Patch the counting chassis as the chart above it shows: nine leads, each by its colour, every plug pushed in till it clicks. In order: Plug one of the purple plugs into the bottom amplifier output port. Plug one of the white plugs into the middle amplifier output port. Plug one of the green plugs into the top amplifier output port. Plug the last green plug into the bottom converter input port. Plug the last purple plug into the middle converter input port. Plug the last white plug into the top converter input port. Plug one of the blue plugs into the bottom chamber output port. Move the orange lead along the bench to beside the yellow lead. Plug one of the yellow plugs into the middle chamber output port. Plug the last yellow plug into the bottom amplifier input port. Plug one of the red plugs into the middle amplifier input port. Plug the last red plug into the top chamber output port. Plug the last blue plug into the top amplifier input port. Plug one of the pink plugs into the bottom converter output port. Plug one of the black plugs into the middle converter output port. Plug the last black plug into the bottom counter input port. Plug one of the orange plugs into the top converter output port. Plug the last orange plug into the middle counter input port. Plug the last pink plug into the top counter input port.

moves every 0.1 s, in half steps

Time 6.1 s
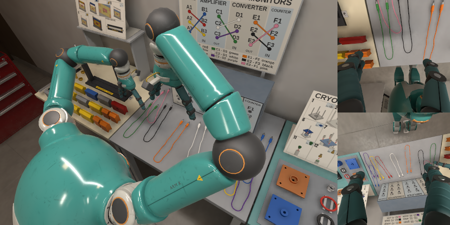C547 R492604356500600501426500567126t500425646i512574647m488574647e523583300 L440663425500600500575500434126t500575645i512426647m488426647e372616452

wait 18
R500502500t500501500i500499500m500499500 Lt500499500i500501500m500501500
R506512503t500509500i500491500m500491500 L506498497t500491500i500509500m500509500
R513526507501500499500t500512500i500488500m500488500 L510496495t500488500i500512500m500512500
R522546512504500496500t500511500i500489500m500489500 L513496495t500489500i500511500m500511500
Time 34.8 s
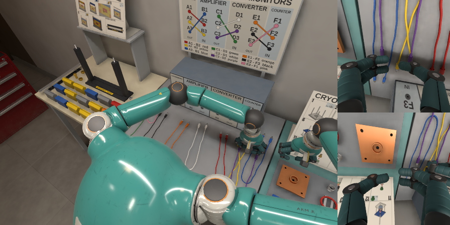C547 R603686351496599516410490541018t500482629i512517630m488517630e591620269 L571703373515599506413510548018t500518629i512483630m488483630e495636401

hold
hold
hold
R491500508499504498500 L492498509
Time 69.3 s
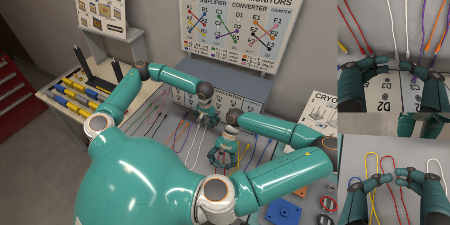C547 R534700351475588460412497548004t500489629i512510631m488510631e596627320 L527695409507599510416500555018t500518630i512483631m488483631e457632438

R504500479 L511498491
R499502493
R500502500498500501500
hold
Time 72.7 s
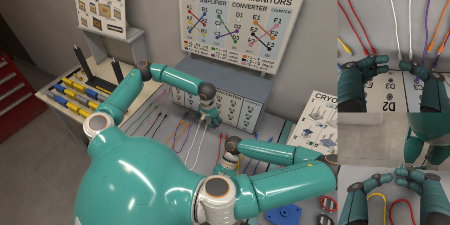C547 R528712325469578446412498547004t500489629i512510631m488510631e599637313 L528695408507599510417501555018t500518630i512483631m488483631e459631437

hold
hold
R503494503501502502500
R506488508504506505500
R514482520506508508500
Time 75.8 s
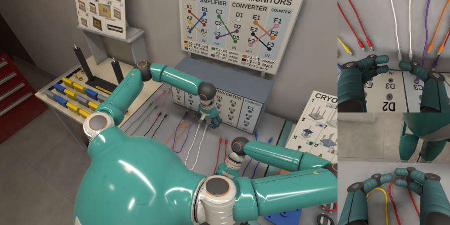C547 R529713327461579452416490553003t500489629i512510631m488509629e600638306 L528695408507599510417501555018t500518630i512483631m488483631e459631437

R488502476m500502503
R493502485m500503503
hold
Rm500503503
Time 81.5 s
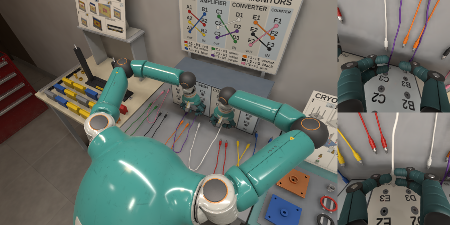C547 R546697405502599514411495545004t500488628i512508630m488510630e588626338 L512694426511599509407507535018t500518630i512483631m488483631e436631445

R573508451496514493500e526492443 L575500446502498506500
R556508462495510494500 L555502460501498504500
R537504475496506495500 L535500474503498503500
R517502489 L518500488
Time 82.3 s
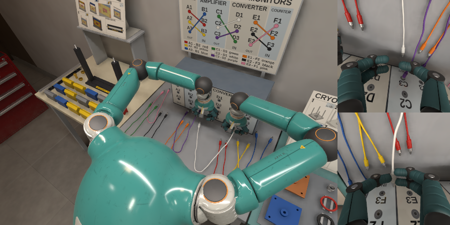C547 R559698396507599511415501552004t500488628i512508630m488510630e593625327 L525694416507599511406503533018t500518630i512483631m488483631e453631439

L500510500
L499522498500496500500
R500500500500502500500 L499540498499494498500
L499554498497492500500
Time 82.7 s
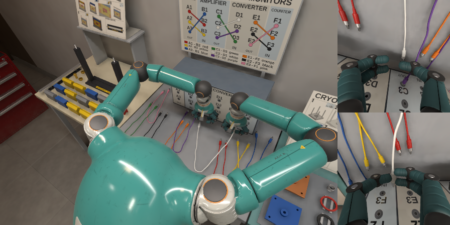C547 R559698395507599511415501553004t500488628i512508630m488510630e593625327 L525700416507599510405503531018t500518630i512483631m488483631e454634440

R500500500500500500500 L493558504498492501500
L487552506500492500500
L479540512
L474526516
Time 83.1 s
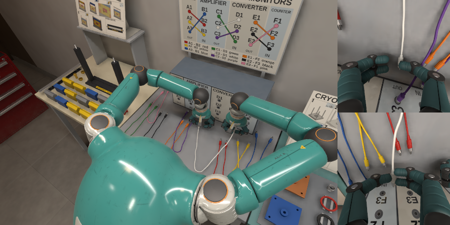C547 R559698395507599511415501553004t500488628i512508630m488510630e593625327 L522710418506599510404503526018t500518630i512483631m488483631e452640441

L479522515500498500500
L485522510
L491520505500500500500
L498516501t500495500i500505500m500505500
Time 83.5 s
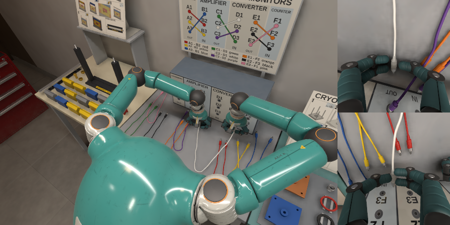C547 R559698395507599511415501553004t500488628i512508630m488510630e593625327 L519715420506599510403503526018t500518630i512483631m488483631e448642442

L500512500t500494500
Li500505500m500506500
Lt500496500i500505500m500506500e500494500
L498504501t500497500i500505500m500506499
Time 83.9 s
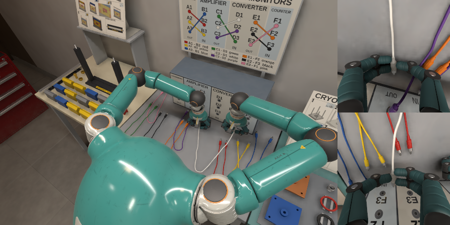C547 R559698395507599511415501553004t500488628i512508630m488510630e593625327 L519715420506599510403503526007t500513630i512489630m488489631e448643442

Lt500501499i500500501m500501499
Lt500496497i500504498m500505497
L498502501t500490494i500508496m500509495
L500498500t500486491i500511494m500512493
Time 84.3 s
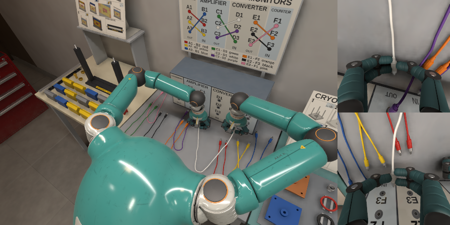C547 R559698395507599511415501553004t500488628i512508630m488510630e593625327 L519716420506599510403503526004t500512629i512490630m488490630e448642442

L503484497t500487492
R500500500 L508470494m500512494
L517464489
L523468484i500510495
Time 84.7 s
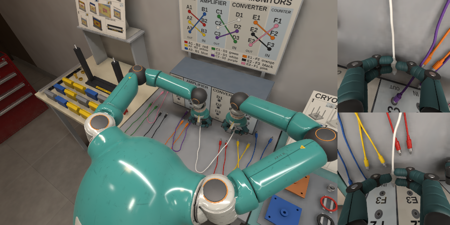C547 R559698395507599511415501553004t500488628i512508630m488510630e593625327 L521710418506599510403503526004t500512629i512491629m488491630e450640441

L523476484t500487492
L520486486
L512494493
hold
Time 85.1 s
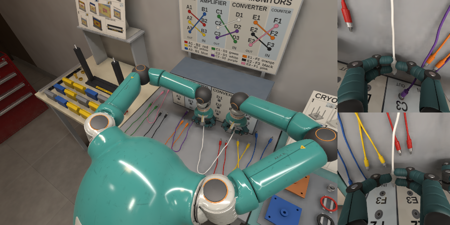C547 R559698395507599511415501553004t500488628i512508630m488510630e593625327 L525707416506599510403503526004t500511629i512491630m488491631e454639440

hold
hold
L500486500
L498472501
R497500503500502500500 L497458505500504500500
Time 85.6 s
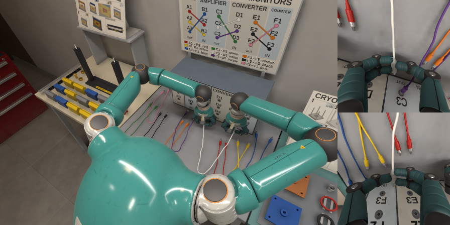C547 R559698395507599511415501553004t500488628i512508630m488510630e593625327 L525704416506599510403503526004t500511629i512491630m488491631e454637440

R494500502500506500500 L495452512500510500500
R491500505501510502500 L491456523501518502500
R488500507501512502500 L487468531501526502500e477476506
R484500508503514503500 L484476537501530502500
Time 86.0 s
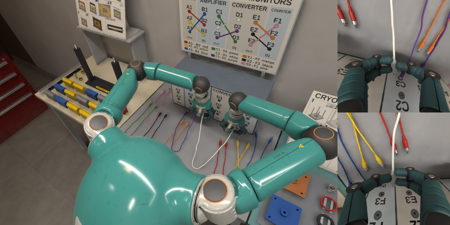C547 R557698397507599511419500558004t500488628i512508630m488510630e592625329 L523695420507599510407502538004t500511629i512491630m488491631e450632441

R482500510501516504500 L483482540501532502500
R484500508500516503500 L483486540501530502500
R486500509501514502500 L485488535501526502500
R489500506501510502500 L489492524501520502500
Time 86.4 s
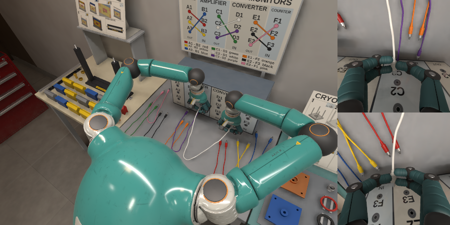C547 R554698398507599511425498566004t500488628i512508630m488510630e591626332 L520692428508599509417501556004t500511629i512491630m488491631e443630443

R493500504501508502500 L493496516501514502500
L496498508
hold
hold
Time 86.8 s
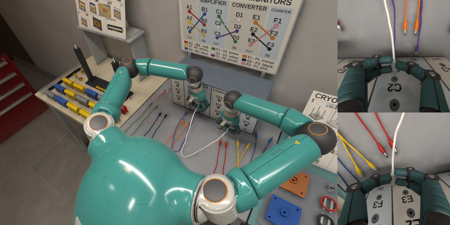C547 R553698399506599512429496570004t500488629i512508630m488510630e591626333 L518691431508599509422500562004t500511629i512491630m488491631e442630443

L503500503
L505500506
L506500511501498502500
L509500514501496502500
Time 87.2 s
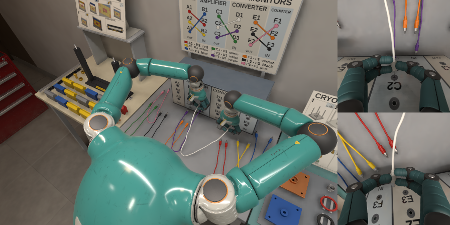C547 R553698399506599512428496570004t500488629i512508630m488510630e591626333 L519691432507599510421500562004t500511629i512491630m488491631e443630443

L510500515
L509500514
L507500512
L509498514
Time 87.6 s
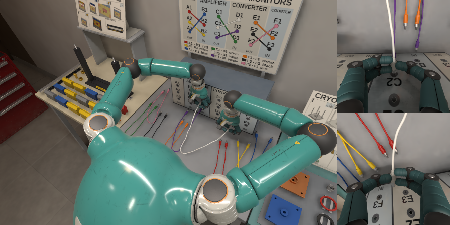C547 R553698399506599512428496570004t500488629i512508630m488510630e591626333 L521691435507599510421499561004t500511629i512491630m488490631e444631443

L510498515
L511500517
L511500517
L510498518
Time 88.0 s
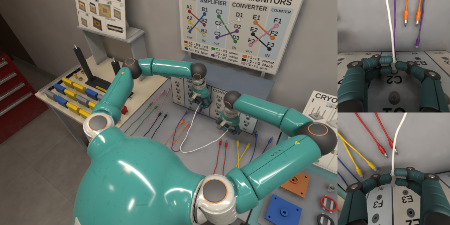C547 R553698399506599512428496570004t500488629i512508630m488510630e591626333 L522691436507599510421499561004t500511629i512491630m488491631e445631442

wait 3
L506500511i500511494m500512493
L505500509t500491494i500507496m500508495
L504500507t500499498i500499499m500500498
L503500503t500505500i500494500m500494499
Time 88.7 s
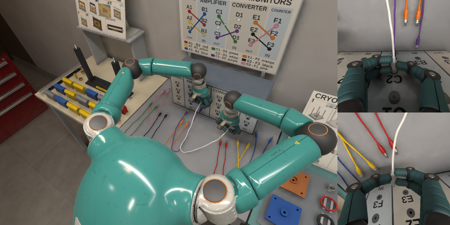C547 R553698399506599512428496570004t500488629i512508630m488510630e591626333 L522691436507599510421499561004t500512629i512490630m488490631e445631442

L500498500t500506501i500493501m500493500
L496492495t500505501
R500504500 L490480488500498500500t500504501i500496501m500496501
R500512500 L486470480500496500500t500502500i500498500e492476499
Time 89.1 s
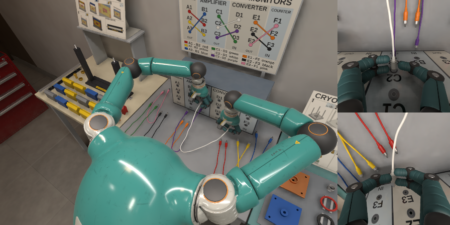C547 R553699399506599512428496570004t500488629i512508630m488510630e591626333 L521689435507599510420499560016t500517630i512484631m488484631e444630443

R504532505 L484468474500494500500t500501500m500499500
R509548511 L482470471499492498500
R515552516e497522513 L485480479499492498500
R517550517 L490492488500494500500
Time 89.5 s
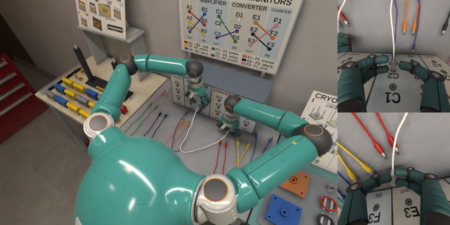C547 R555708401506599511428497570004t500488629i512508630m488510630e591631335 L518683430508599510417500556018t500519630i512483631m488483631e441626443

R513536513 L496498493
R508526506i500492496m500492496
R503512503t500505497i500496498m500495498
R501506502t500499499i500503499m500502499
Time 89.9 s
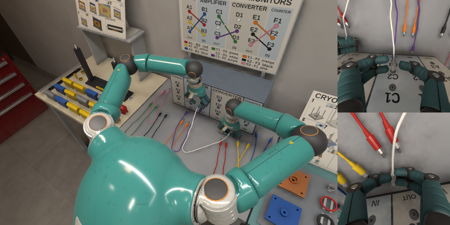C547 R557714403506599511428497570004t500488629i512508630m488510630e590634336 L517682429507599511417500555019t500519630i512483631m488483631e442625442

Rt500495501i500508500m500507500
R500500500t500494501i500509500m500507500
R500494500t500494502m500507501
R500488500t500497501m500503501
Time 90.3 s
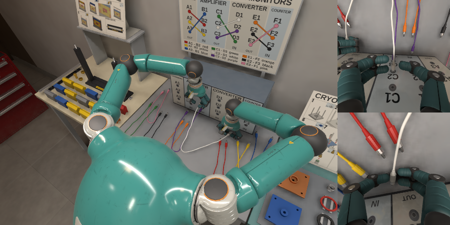C547 R557713403506599511428497570017t500482630i512516630m488516630e590634336 L517682429507599511417500555019t500519630i512483631m488483631e442625442

R500476500i500501500
R500466500t500501499
R500466500
R500474500t500501500
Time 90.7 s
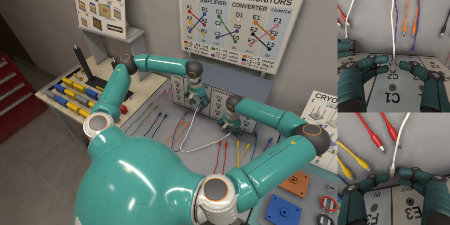C547 R557707403506599512428496570019t500482629i512517630m488518631e591631335 L517682429507599511417500555019t500519630i512483631m488483631e442625442

R500486500
hold
hold
hold
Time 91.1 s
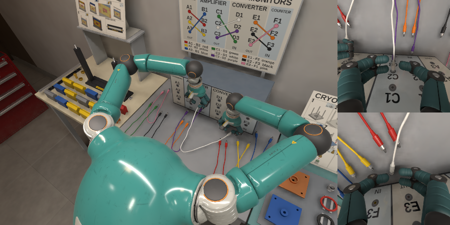C547 R557705403506599512428496570018t500482630i512517630m488518631e591630335 L517682429507599511417500555019t500519630i512483631m488483631e442625442

R491492505 L491502505
R478482511500498500500 L479502509499498498500
R460468520500496500500 L464502516497498497500
R446456526501494502500e475476536 L452504524497496497500
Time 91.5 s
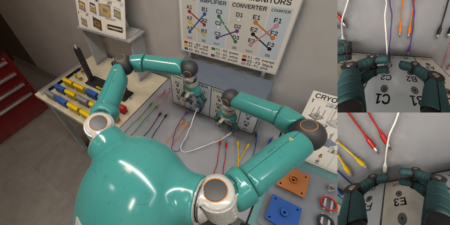C547 R550700406506599512427496568018t500482630i512517630m488518631e589629338 L512683432508599510416502554019t500519630i512483631m488483631e436626444

R438448532501494502500e470472540 L442510527499496496500
R433444534501494502500e466474543 L439514527498496494500
R428444535500492503500e461476547 L436520529496496495500
R428446535500492503500e459476544 L436528532496496495500
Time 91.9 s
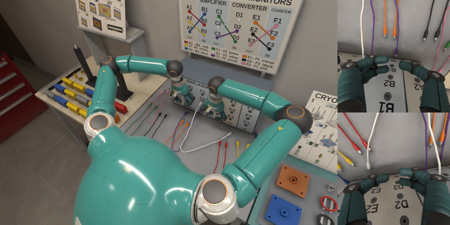C547 R535688414504599513423495564018t500482630i512517630m488518631e581623348 L498687438512599508414506551019t500519630i512483631m488483631e420627445

R427458537501492502500e454478545 L436534532496494495500
R421466539503492503500 L431538533496494495500
R416480540503492503500 L425542535496494495500
R415490541503492503500 L424544536496494495500
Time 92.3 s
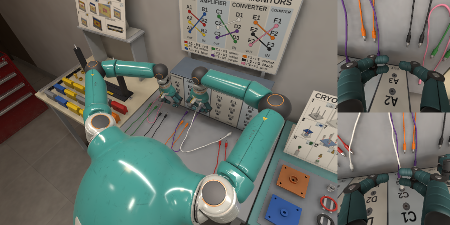C547 R518682422501599514420492559018t500482630i512517630m488518631e570620358 L483695445515599506413511547019t500519630i512483631m488483631e402630443

R419494540503492503500 L428540533497496497500
R428496535503492503500 L436536529499496496500
R446498526501494502500e455500527 L454528522499496496500
R467500517501496502500e470496517 L469518515
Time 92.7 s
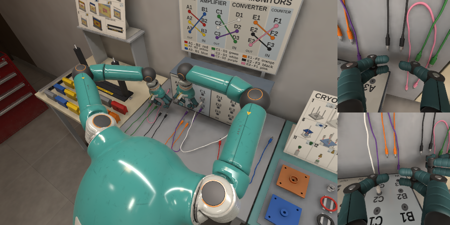C547 R505681429499599515417491555018t500482630i512517630m488518631e558621367 L471702450518598505412514545019t500519630i512483631m488483631e388631438

R484500508 L485508507
hold
hold
hold
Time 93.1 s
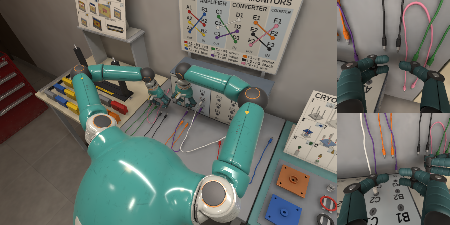C547 R503681430498599515417490555018t500482630i512517630m488518631e556620368 L469703451518598505412514545019t500519630i512483631m488483631e387631437

B500502500
B500508500
B500516500
B500523501
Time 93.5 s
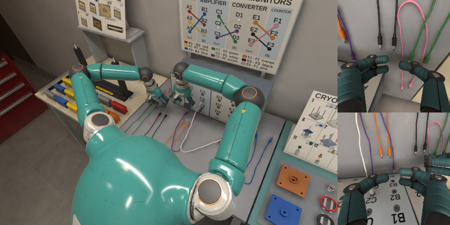C547 R499681432498599515417490555018t500482630i512517630m488518631e553620370 L466703453518598506412513545019t500519630i512483631m488483631e384631439

B500528501
B500530501
B500530501
B500527501
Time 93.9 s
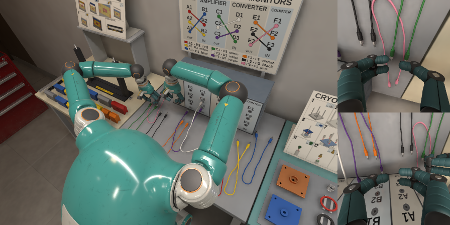C547 R488681440498599515417490554018t500482630i512517630m488518631e543620377 L454703461518598505411514544019t500519630i512483631m488483631e373631446

L500500500 B500521500
B500513500
B500505500
hold
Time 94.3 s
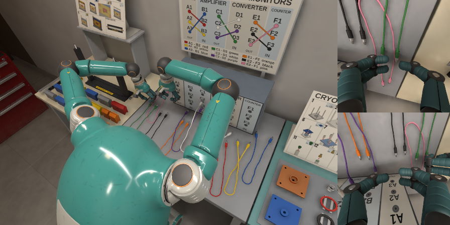C547 R483681443498599515417490554018t500482630i512517630m488518631e537620381 L450703464518598505411514544019t500519630i512483631m488483631e368631450

hold
hold
hold
hold
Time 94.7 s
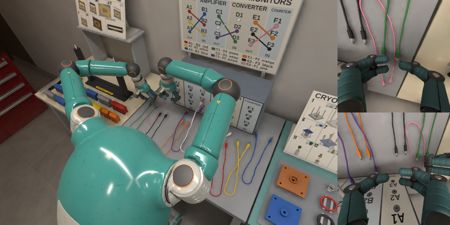C547 R484681443498599515417490554018t500482630i512517630m488518631e538620381 L450703464518598505411514544019t500519630i512483631m488483631e368631450

hold
R498516501 L498500501
R497534503 L497500503
R494558502 L494500505
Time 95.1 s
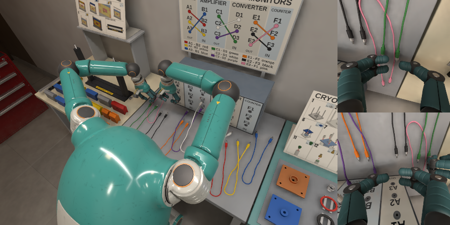C547 R483686443498599515417490554018t500482630i512517630m488518631e537622382 L450703464518598505411514544019t500519630i512483631m488483631e368631450

R493572503 L491498505
R493562503 L493498503
R495542504503500500500 L495498504
R498522501 L497500503
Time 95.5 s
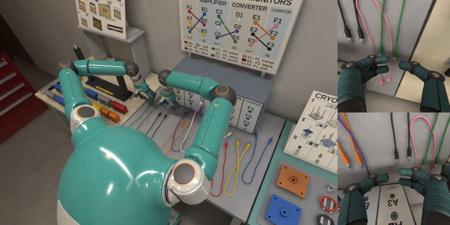C547 R482697444498599516417490554018t500482630i512517630m488518631e536630384 L449703465518598505411514544019t500519630i512483631m488483631e366630449

hold
hold
hold
L502508499498502504500
L503516497496504508500
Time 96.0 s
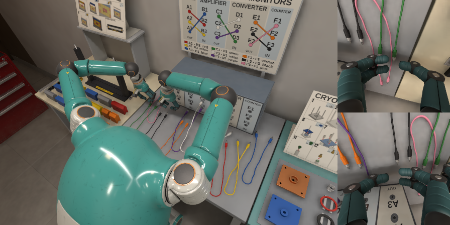C547 R482698444498599516417490554018t500482630i512517630m488518631e537630384 L448703465517598505411513545019t500519630i512483631m488483631e367631449

R500500500 L505528496494506512500
L505536496494506515500
L503538497496506514500
L502534499496504508500
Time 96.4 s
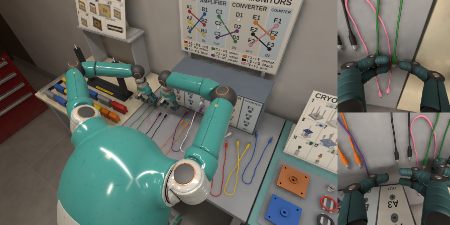C547 R482698444498599516417490554018t500482630i512517630m488518631e537630384 L449710464507600500413506548019t500519630i512483631m488483631e373635453

L500526500
L497518503
L493510503
L488504507
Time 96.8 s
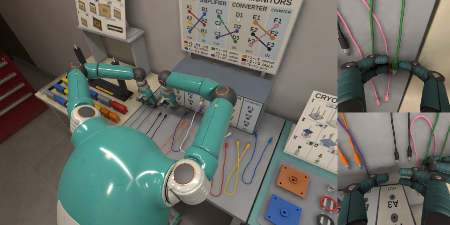C547 R482698444498599516417489554018t500482630i512517630m488518631e537630384 L448715464506600499413506549019t500519630i512483631m488483631e374636453

L483500508
L483500508
L488500507
L492500506
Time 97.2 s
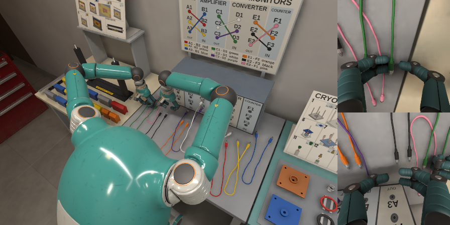C547 R482698444498599516417489554018t500482630i512517630m488518631e537630384 L445715466506600499413506549019t500519630i512483631m488483631e372636452

hold
L498500501
hold
hold
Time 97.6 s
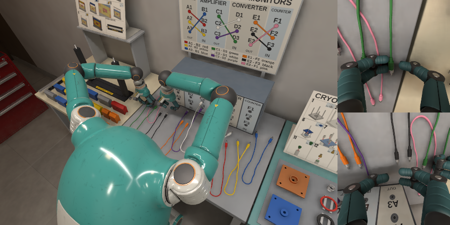C547 R482698444498599516417489554018t500482630i512517630m488518631e537630384 L444715466506600499413506549019t500519630i512483631m488483631e371636452

hold
hold
hold
hold
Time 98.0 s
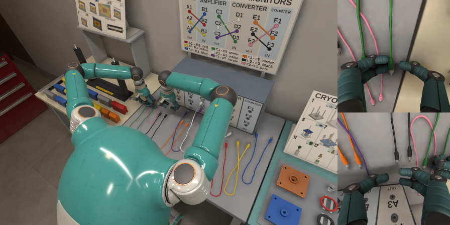C547 R482698444498599516417489554018t500482630i512517630m488518631e537630384 L444715466506600499413506549019t500519630i512483631m488483631e371636452

L502500499503500500500
L503502500506498498500
L504504499506496495500
L504506499508496494500t500495500i500504500m500504500
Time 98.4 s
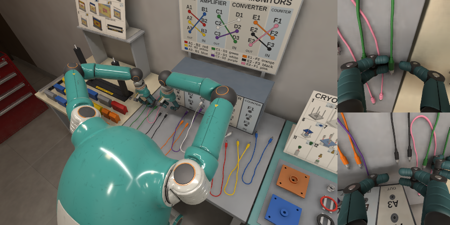C547 R482698444498599516417489554018t500482630i512517630m488518631e537630384 L445715466508600503412505548019t500519630i512483631m488483631e371636452

L503506497509496495500t500494500i500505500m500505500
L503504497506498495500i500505500m500505500
L502506499503498497500t500497500i500505500m500505500
L500506500502498499500t500498500i500505500m500505500
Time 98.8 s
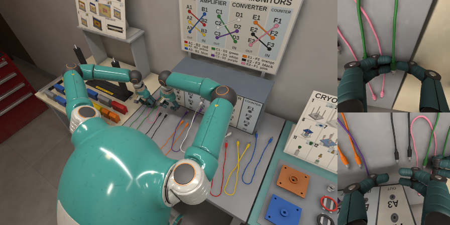C547 R482698444498599516417489554018t500482630i512517630m488518631e537630384 L446715466511599508411506546008t500513629i512488630m488487631e369636451

Lt500503501m500500499
Lt500500499i500501500m500502499
Lt500494496i500505497m500507496
Lt500488493i500509495m500511494
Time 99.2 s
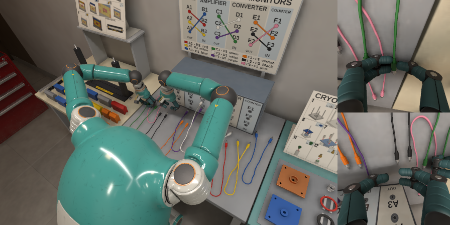C547 R482698444498599516417489554018t500482630i512517630m488518631e537630384 L446716466511599508411506546006t500513628i512490629m488489630e369636451

L497498503t500487493i500510495m500512494
L498488501
L500468500
L500448500t500488493i500510495
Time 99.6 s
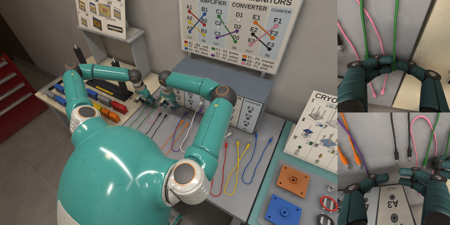C547 R482698444498599516417490554018t500482630i512517630m488518631e537630384 L446712466511599508411506546004t500512628i512491629m488490630e369635451

L500430500m500512494
R498500501 L499418498e491462489
R488502507499500498500e482492507 L489418493501498502500
R474504516e464494516 L476428489501494502500
